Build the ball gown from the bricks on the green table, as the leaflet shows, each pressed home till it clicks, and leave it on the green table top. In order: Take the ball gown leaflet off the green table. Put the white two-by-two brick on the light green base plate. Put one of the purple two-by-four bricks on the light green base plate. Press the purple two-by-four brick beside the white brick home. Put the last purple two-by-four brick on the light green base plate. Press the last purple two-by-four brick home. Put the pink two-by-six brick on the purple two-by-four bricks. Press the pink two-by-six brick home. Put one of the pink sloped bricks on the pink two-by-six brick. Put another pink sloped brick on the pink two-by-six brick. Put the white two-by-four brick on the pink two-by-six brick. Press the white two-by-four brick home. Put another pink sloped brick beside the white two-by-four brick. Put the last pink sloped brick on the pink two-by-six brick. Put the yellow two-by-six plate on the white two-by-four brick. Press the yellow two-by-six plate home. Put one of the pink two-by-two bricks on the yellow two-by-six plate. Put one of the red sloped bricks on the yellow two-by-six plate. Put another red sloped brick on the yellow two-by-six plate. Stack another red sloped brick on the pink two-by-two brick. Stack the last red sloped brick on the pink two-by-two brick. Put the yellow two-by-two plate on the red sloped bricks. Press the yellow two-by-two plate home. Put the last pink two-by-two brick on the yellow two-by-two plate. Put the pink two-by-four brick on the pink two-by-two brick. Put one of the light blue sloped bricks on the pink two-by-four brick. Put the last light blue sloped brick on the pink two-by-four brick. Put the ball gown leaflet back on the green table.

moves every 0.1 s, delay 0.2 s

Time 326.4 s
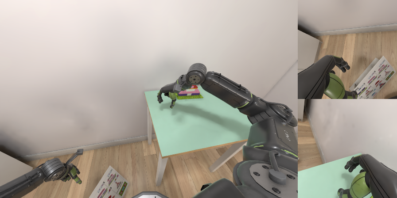C538 R523588354500600500425500566054t515513624i524581625m506581625r490541566l479539560e606567309 L396683289534591477575459448060t515491624i524416625m506416626r490459566l478461560e377586228 E477538

L497556483499493497500e517530507
L501556487499496498500
L503550491500498500500
L504540495
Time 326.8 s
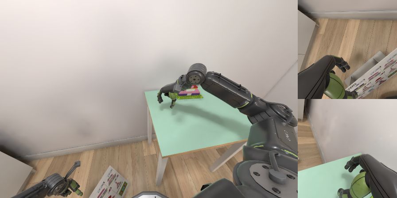C538 R523588354500600500425500566054t515513624i524581625m506581625r490541566l479539560e606567309 L394708280543588478577452459060t515491624i524416625m506416626r490459566l478461560e384598231 E477538

L503527497500499501500
L502514499
hold
hold
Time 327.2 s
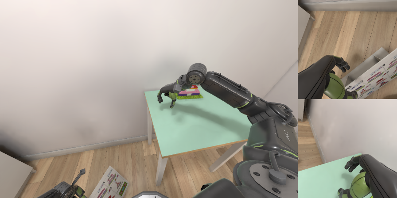C538 R523588354500600500425500566054t515513624i524581625m506581625r490541566l479539560e606567309 L396724278543587478578451460060t515491624i524416625m506416626r490459566l478461560e393608234 E477538

hold
hold
hold
hold
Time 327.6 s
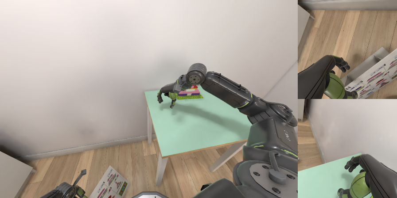C538 R523588354500600500425500566054t515513624i524581625m506581625r490541566l479539560e606567309 L396724278543588478578452460060t515491624i524416625m506416626r490459566l478461560e393608234 E477538

L499500501
hold
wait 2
L502504498500498500500t500495500i500505500m500505500
L504509496500496499500
